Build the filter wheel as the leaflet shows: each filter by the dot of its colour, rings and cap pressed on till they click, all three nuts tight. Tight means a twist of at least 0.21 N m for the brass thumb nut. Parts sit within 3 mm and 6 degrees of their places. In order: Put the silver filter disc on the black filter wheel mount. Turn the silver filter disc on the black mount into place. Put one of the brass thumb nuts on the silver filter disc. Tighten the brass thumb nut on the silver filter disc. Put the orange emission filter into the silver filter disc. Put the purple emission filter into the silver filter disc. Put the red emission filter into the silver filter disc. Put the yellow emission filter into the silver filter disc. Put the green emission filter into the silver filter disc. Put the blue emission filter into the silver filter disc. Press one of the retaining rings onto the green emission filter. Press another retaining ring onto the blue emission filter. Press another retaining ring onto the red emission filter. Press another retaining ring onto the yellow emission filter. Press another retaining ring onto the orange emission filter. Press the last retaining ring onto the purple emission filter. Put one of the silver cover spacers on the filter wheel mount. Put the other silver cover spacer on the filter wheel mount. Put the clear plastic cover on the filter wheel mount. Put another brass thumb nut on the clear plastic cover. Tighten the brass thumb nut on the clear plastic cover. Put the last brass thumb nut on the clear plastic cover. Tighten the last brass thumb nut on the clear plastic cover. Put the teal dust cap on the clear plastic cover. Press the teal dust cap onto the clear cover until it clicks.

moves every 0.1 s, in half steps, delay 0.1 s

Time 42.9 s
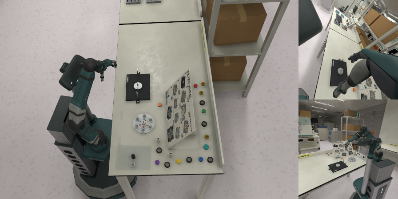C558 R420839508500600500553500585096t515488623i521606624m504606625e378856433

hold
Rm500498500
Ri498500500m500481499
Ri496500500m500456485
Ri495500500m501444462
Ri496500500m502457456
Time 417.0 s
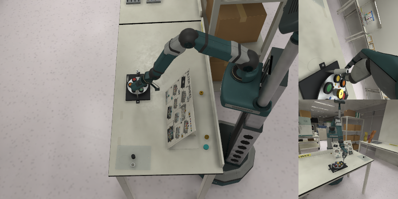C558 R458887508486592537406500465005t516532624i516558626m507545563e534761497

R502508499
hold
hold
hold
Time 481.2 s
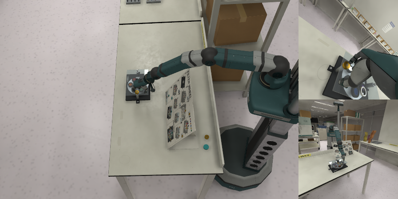C558 R464895509499600500402499520035t515514624i514584625m506544574e564789493

R490502515500502500500i501491500
R455500509i502493500
R454500475500496500500i501498500
R477500440500490500500i501502500
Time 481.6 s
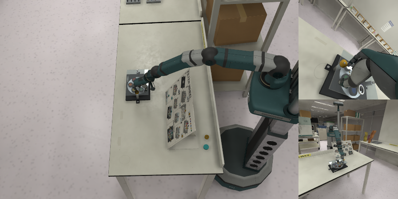C558 R462895512499600500402499521031t515514624i514576625m506544574e564795494

R520498448i500504500
R548500476
R532498501
R499500512
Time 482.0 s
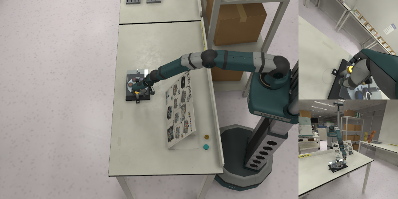C558 R465895502499600500401499516033t515514624i515581625m506544574e563789490

R487500518499502498500
R490500524500504500500i499499500
R497500529500504500500
R502500529500504500500
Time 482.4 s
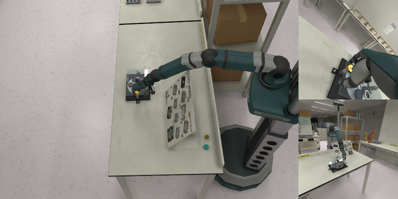C558 R463895505499600500401499517033t515514624i516581625m506544574e563792491

R510500527500504500500i498496500
R517500523500504500500i498494500
R523500517500504500500i499492500
R521502514i500491500
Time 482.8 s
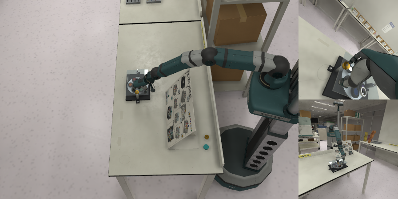C558 R465895509499600501402499519035t515514624i514584625m506544574e564789493

R489502513499502498500i501491500
R456500515i501492500
R461500512i501497500
R485500506i501502500
